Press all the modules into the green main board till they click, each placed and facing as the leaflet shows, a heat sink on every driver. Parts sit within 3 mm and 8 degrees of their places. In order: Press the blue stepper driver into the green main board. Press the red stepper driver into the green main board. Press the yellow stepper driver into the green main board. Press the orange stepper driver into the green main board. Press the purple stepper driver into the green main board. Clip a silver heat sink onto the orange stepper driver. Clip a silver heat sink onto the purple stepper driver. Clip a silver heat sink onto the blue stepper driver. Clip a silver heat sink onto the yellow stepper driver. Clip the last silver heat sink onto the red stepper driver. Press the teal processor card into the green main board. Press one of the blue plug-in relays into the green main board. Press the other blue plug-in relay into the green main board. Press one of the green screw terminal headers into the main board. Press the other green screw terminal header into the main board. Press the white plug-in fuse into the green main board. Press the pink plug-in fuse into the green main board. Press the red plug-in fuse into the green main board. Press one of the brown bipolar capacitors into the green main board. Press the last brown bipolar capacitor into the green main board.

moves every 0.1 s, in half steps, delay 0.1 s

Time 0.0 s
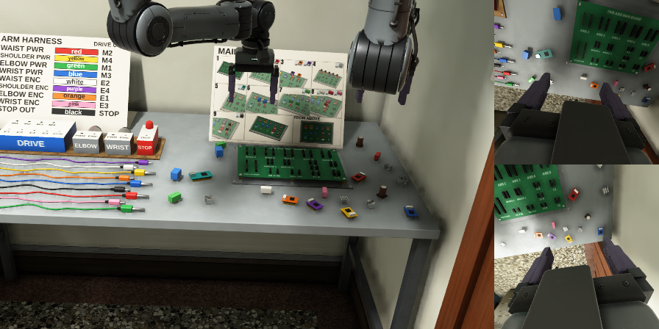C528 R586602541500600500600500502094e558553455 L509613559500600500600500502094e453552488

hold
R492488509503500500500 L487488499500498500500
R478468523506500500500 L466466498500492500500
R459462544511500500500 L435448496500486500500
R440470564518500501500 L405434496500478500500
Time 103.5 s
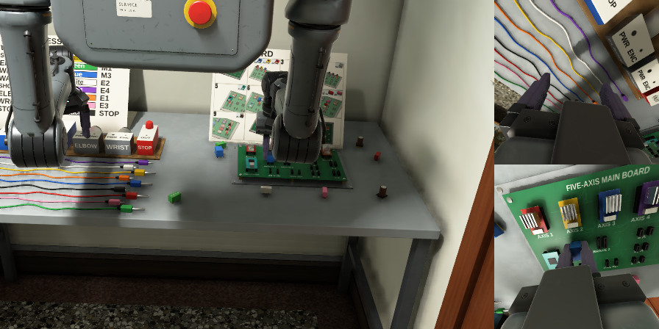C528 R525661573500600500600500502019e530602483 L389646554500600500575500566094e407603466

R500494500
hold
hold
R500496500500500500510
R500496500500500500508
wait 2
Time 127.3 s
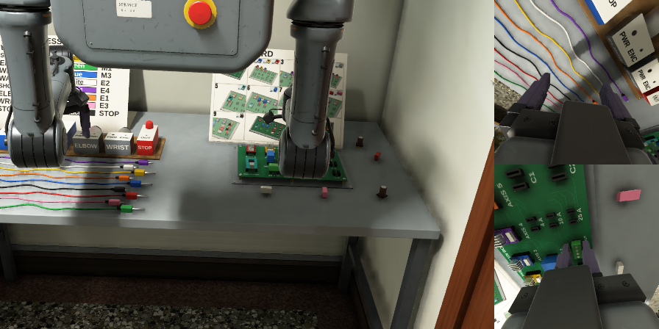C528 R542661559500600501502501400023e533603469 L389646554500600500575500566094e407603466

R500482500
R498466496
R490470488
R474484472500500500503
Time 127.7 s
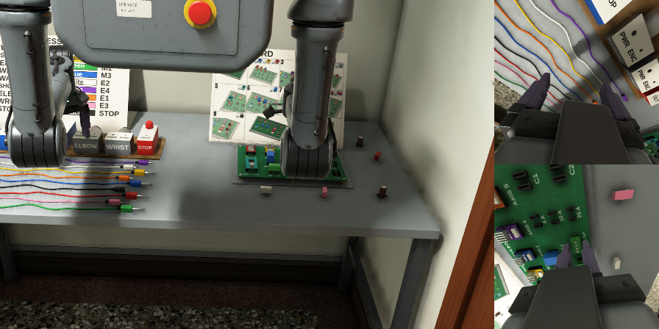C528 R542656558500600501502501400023e534603468 L389646554500600500575500566094e407603466

R455494452500502500500
R440500435
R436500428499502501500
R437502432499504501500
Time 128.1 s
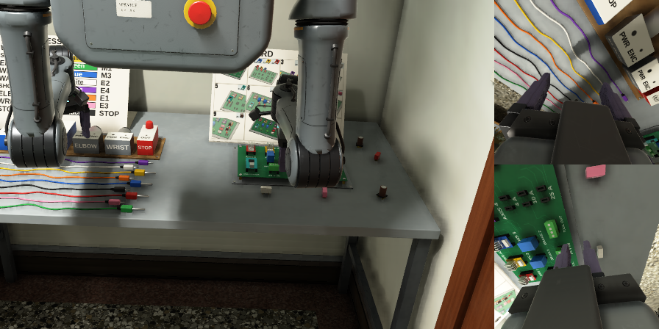C528 R531655547500600501501501400026e537602458 L389646554500600500575500566094e407603466

R452510449
R468520467
R483526483
R494526494
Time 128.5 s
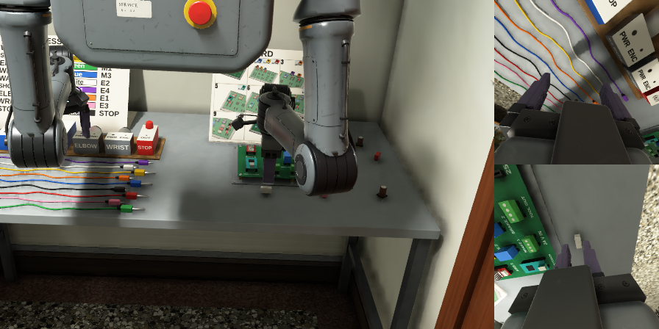C528 R521658537500600500499500400026e540600449 L389646554500600500575500566094e407603466

R500518500
hold
hold
hold
R501512499
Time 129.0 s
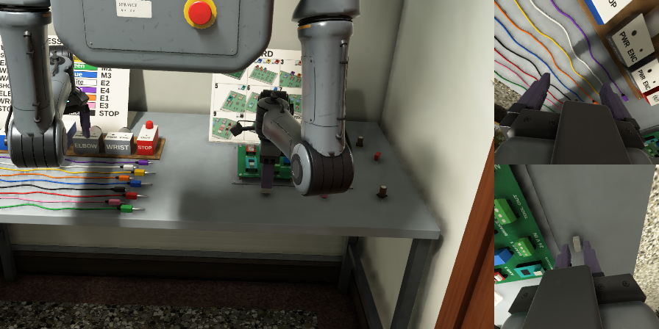C528 R521661536500600500499500400026e539600448 L389646554500600500575500566094e407603466

R501524499
R500524500
R500516500500502500480
R501508501
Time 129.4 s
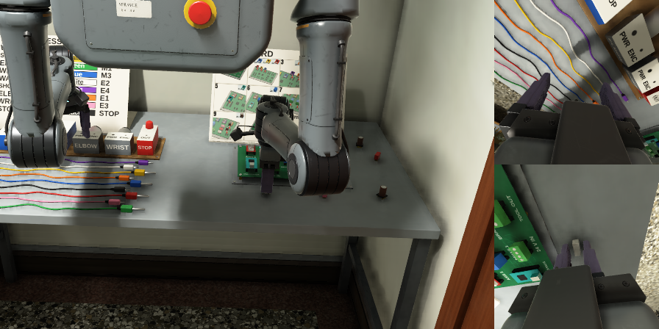C528 R521665536499600500499500400026e537600448 L389646554500600500575500566094e407603466

R500504500
R500502500
hold
hold
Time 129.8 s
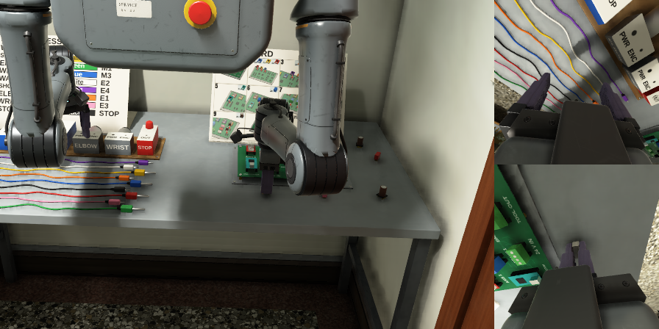C528 R521666536499600500498500400011e536600448 L389646554500600500575500566094e407603466

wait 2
R501490501
R506478503
R520460514500498500500
R536450523
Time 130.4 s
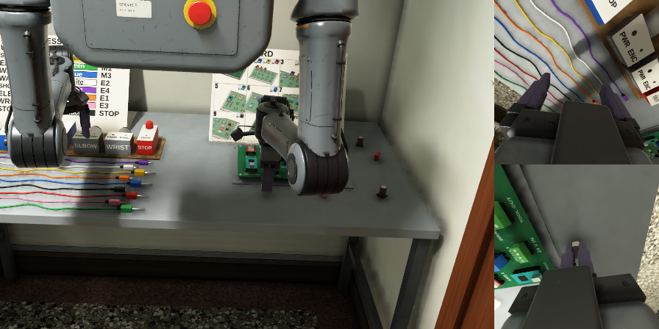C528 R522664537499600500498500400011e537600448 L389646554500600500575500566094e407603466

R556452537
R572460546500498500500
R581476552
R582492553499498499500
